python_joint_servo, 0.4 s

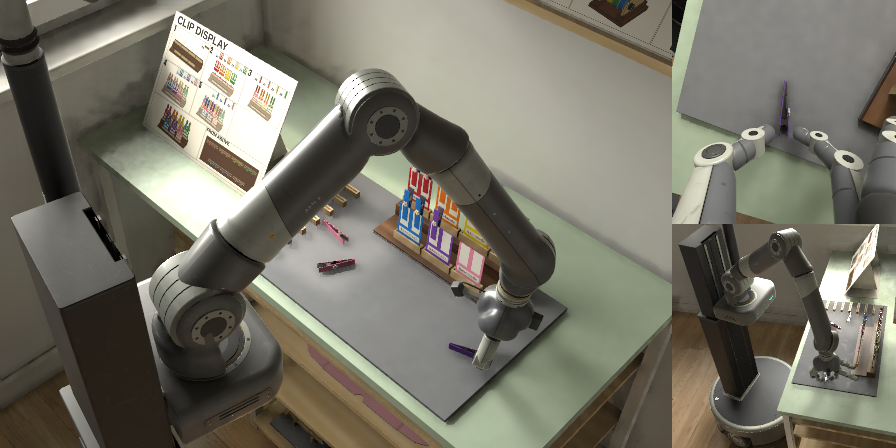R joints 4 44 -19 104 15 50 -86, 557 -136 38, -6 13 -99, 85 53 2, 24, tips 0 -25 175, 30 125 157, 0 22 178, -30 125 157. Torso joints 733. Base. Camera -231 -852 1361, 38 61 -69, 84 -54 0
arm.servo_j([0.066, 0.771, -0.324, 1.809, 0.259, 0.878, -1.494])
arm.gripper.move(0.024)
arm.move_thumb(0.000, -0.025, 0.175)
arm.move_index(0.030, 0.125, 0.157)
arm.move_middle(0.000, 0.022, 0.178)
arm.move_ring(-0.030, 0.125, 0.157)
torso.move(0.733)
base.move(0.000, 0.000, 0.000)

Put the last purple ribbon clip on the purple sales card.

arm.servo_j([0.068, 0.778, -0.320, 1.813, 0.270, 0.857, -1.493])
arm.gripper.move(0.023)
arm.move_thumb(0.000, -0.024, 0.176)
